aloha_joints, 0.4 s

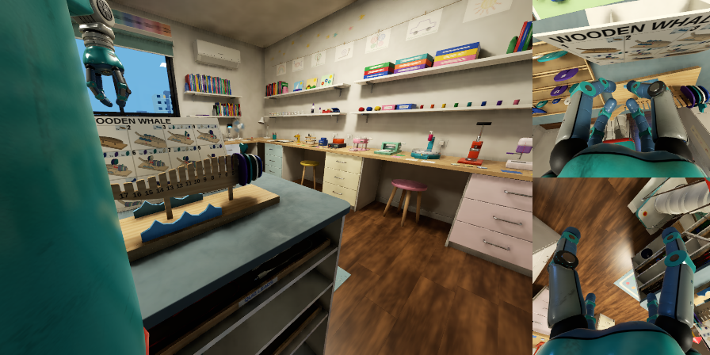R joints 123 68 -89 111 -54 91 156, 371 -197 1179, 0 0 -100, 0 100 0, 126, tips 0 -73 123, 72 0 123, 0 72 123, -72 0 123. L joints 47 132 -73 64 -48 94 -17, 133 759 1143, 1 -10 -100, 82 57 -5, 25, tips 0 20 123, 19 0 123, 0 -19 123, -19 0 123. Torso joints 450. Base. Head 52 17. Camera 134 73 1088, 59 75 -30, 78 -62 0
[0.818, 2.309, -1.277, 1.124, -0.844, 1.640, -0.295, 0.20, 0.000, 0.020, 0.123, 0.019, 0.000, 0.123, 0.000, -0.019, 0.123, -0.019, 0.000, 0.123, 2.144, 1.180, -1.549, 1.929, -0.942, 1.580, 2.721, 1.00, 0.000, -0.073, 0.123, 0.072, 0.000, 0.123, 0.000, 0.072, 0.123, -0.072, 0.000, 0.123, 0.450, 0.000, 0.000, 0.000, 0.901, 0.302]

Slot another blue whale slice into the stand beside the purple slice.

[0.803, 2.360, -1.358, 1.106, -0.845, 1.555, -0.229, 0.20, 0.000, 0.019, 0.124, 0.019, 0.000, 0.123, 0.000, -0.019, 0.123, -0.020, 0.000, 0.123, 2.144, 1.180, -1.549, 1.929, -0.942, 1.580, 2.721, 1.00, 0.000, -0.073, 0.123, 0.072, 0.000, 0.123, 0.000, 0.072, 0.123, -0.072, 0.000, 0.123, 0.450, 0.000, 0.000, -0.001, 0.901, 0.302]
